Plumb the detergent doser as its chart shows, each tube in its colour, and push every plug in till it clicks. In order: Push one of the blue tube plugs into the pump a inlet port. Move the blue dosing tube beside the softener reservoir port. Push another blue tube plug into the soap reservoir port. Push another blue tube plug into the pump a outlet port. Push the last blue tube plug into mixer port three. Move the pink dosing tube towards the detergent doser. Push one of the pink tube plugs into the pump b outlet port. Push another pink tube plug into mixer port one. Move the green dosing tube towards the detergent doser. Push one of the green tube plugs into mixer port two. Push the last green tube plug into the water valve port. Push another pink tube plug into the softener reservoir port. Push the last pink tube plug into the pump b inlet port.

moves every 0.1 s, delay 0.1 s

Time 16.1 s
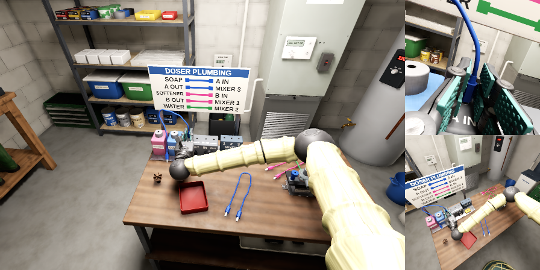C539 R483650440509500600600500491015e588606367

R500516501
R500519501496500500500
R500522501495500500500
R500521500495500500500
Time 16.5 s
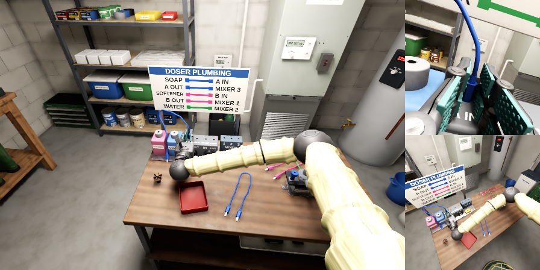C539 R483652440510501600600500490015e587607368

R501522501
hold
R501516501496499500500
R500512501497499500500
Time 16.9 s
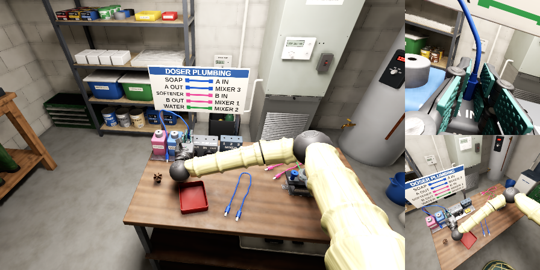C539 R483653440509500600600500491015e587607368

R500508501498500500500
R500505501499500500500
R500504501
hold
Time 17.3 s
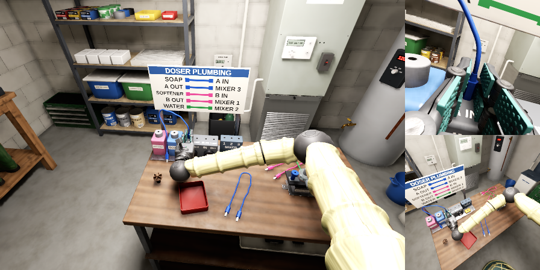C539 R483652439509500600600500491015e588607367

hold
R500501501
R500499501499500500510
R500498501500500500509
R500498500500500500500
hold
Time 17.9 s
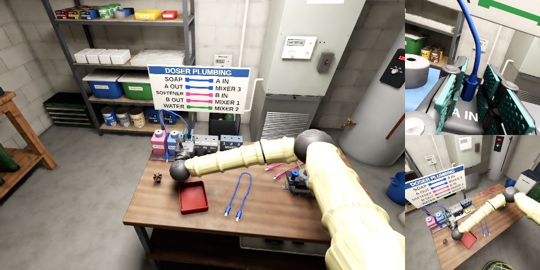C539 R483652439509501600600500491025e588606367

hold
R499500496
R499499491
R498497483499499499500
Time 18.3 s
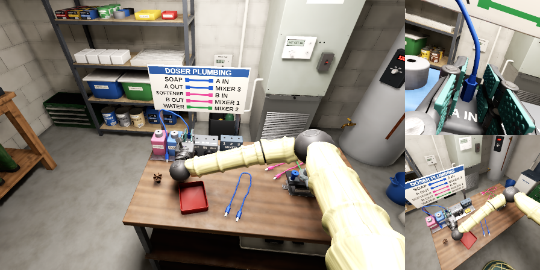C539 R483652439509501600600500491024e588606367

R497495476497498497504
R496495466494497494500
R494497459491495491510
R489502454488492487500
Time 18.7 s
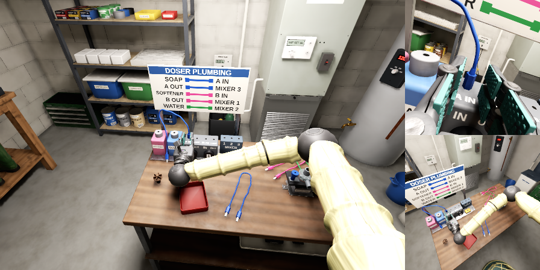C539 R482650428507506600600495494028e590604367

R484508454486490484503
R479519462487490486500
R475527473490492489500
R476531488494495493500
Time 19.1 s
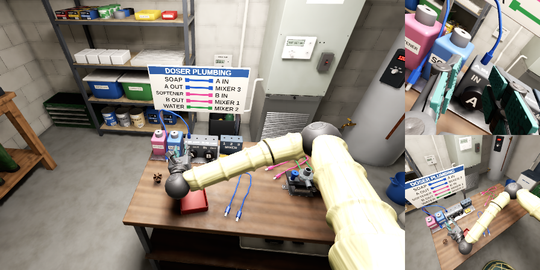C539 R476654410496523597596475510039e590600368

R480528502498498496500
R489520508
R495512508499500500500
R499505505
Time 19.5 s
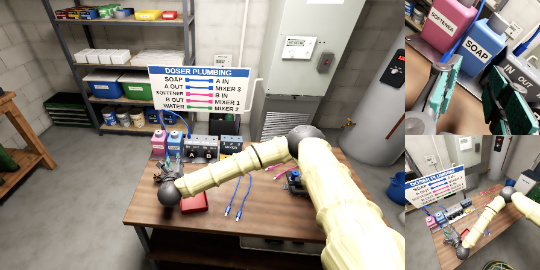C539 R468666409494529596594469515039e581604369

hold
R500500500
hold
R500499500
R499495501
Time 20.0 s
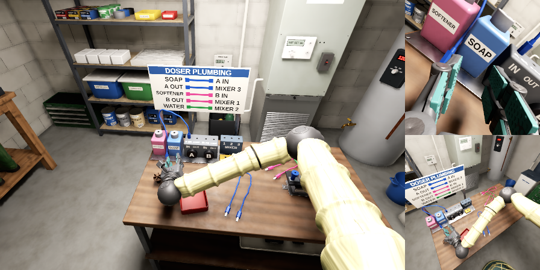C539 R467667410494529595594469515039e581604369

R497489503499501500503
R495480507497503500500
R493472510496504499507
R490466514495504499500
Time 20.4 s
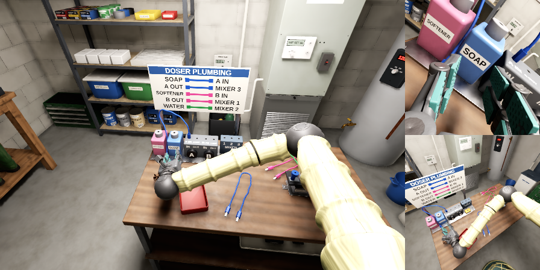C539 R466660412497532595594470514045e580602370

R487464517494504499500
R484465521494505499500
R483467525494506499504
R481471527494505499500e479489504
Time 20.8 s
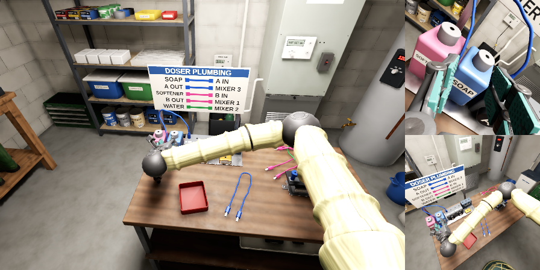C539 R460645420504540592595469509049e575593372

R481475527495504499500e477489504
R482485525496504500500e478493503
R484493522497503500500
R488499517
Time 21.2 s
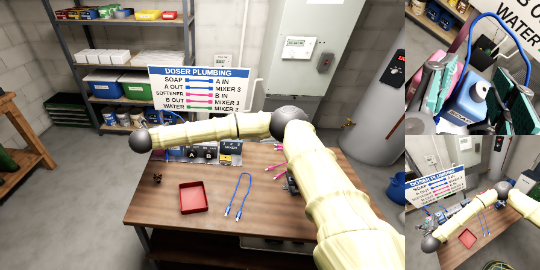C539 R452637432510547588595469505050e565589374

R493504510
R497503504500500500500
R499501501
hold
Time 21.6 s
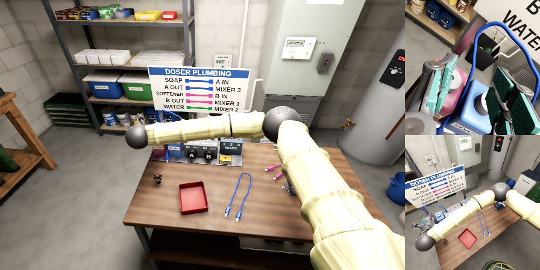C539 R449638436511548587595469505050e560590374

hold
R500501504500500500496
R500502509500500500488
R500503516
R500504521500500500491e498506500
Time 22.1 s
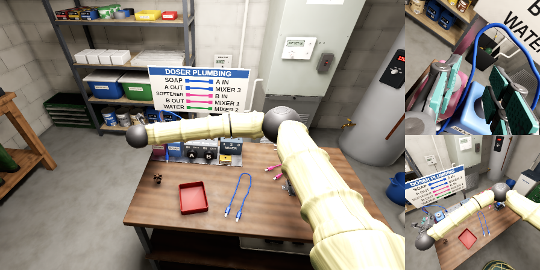C539 R449639438511548587595469505038e560590374

R499505524
R499505523
R499502518500500500497
R499502510
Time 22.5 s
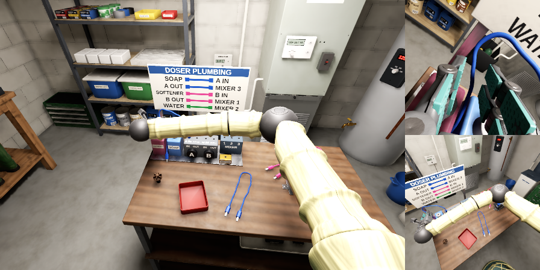C539 R449639448512548587595469505029e558590374

R500500505
hold
hold
R499500499501500500474
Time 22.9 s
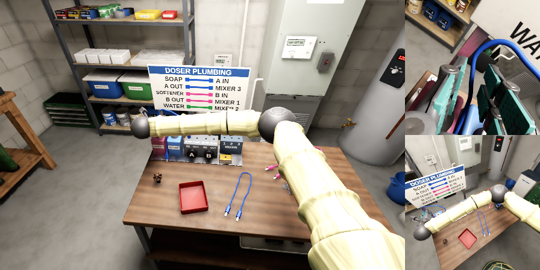C539 R449640451512548587595469505026e557590374

hold
hold
hold
R500499499
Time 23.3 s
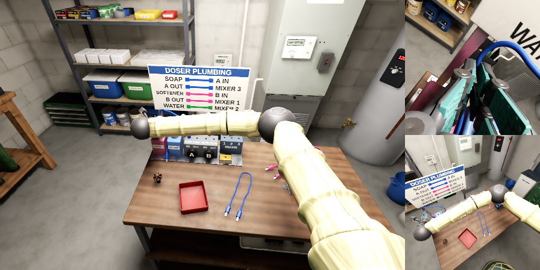C539 R449640451512547587595468504005e557590374

R500497496501500500500
R500494492503500500500
R500489486506500500500
R500484481508500500500
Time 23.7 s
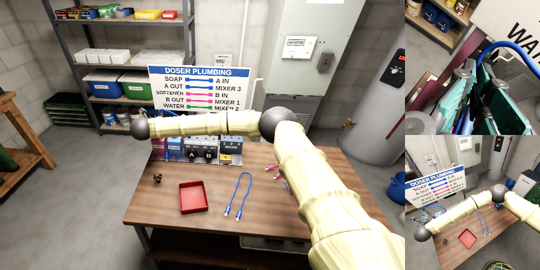C539 R449639449512546588595468504005e558590374

R500482477509500499500
R500482477509500499500
R504484478508501499500
R510487479506501499500
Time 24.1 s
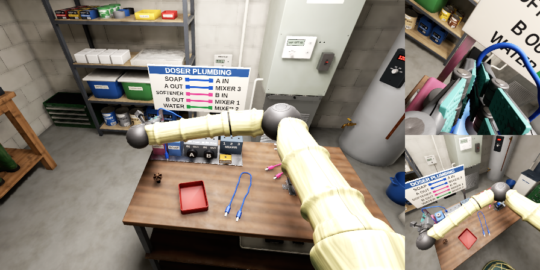C539 R449631440511534593595468500005e559587374

R516491481
R520495484
R518502488500501499500
R512510493500501498500
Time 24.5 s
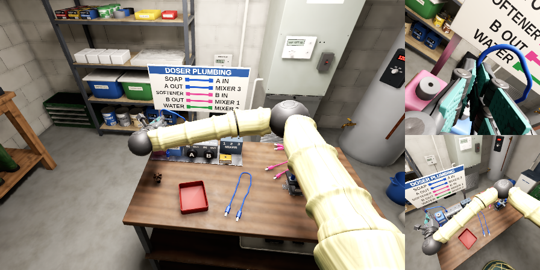C539 R456627432512529595594467498005e565584374

R503518499500501497500
R495521504501501496500
R487517508501501495500
R483512510501501495500
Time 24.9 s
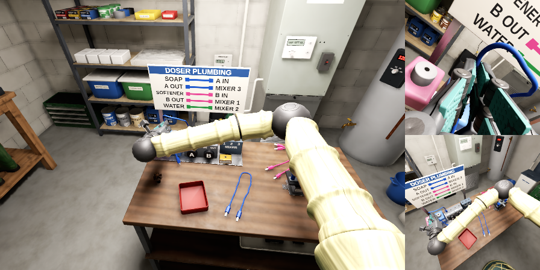C539 R458634431514527595593463497005e565587374

R486506509501501496500
R490503505501500497500
R495500502501500499500
R499500501
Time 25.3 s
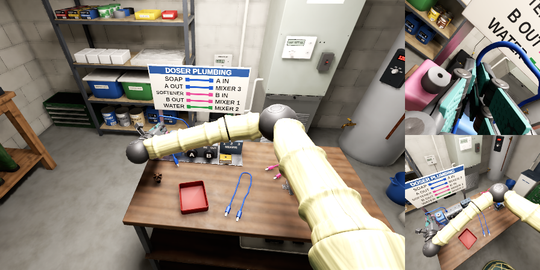C539 R452637434517525595590457495005e557588374

hold
hold
hold
R500500499500500500530
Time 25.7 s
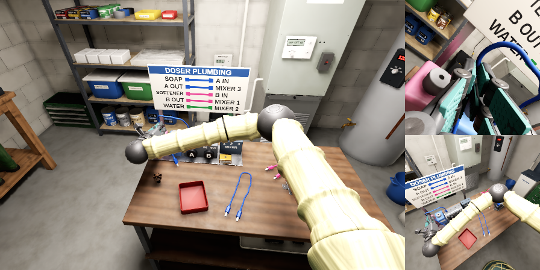C539 R452637435517524595590457495005e556588374

hold
hold
R500499500
hold
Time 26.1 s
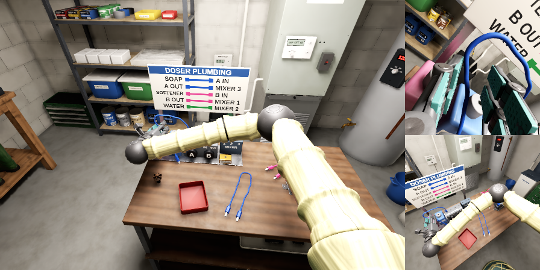C539 R452638435517524595590457495035e556588374

R499498495498499501500
R498498489496497501504
R498498481494495502500
R499501475491493504509
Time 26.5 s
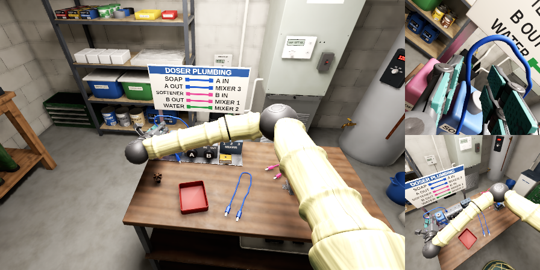C539 R451637431514528595591458499039e557588374

R504509474489492505500e527506498
R511518477488491504504e533511496
R516527480489491504500
R519531483491491504500
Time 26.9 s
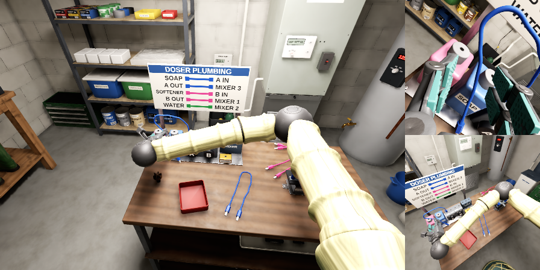C539 R455643420499546589592466519049e572590373

R520535484493491504500
R520534485495492504500
R519531486498494503500
R516527488499495503500
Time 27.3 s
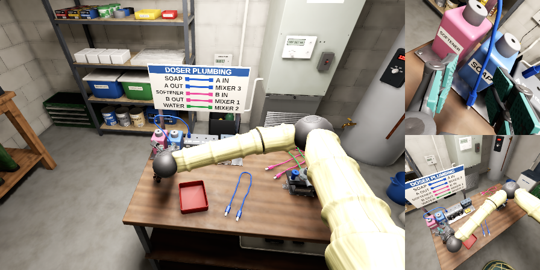C539 R462656414487551585591473531049e584595370

R511520491
R507512494
R503505497500499500500
hold
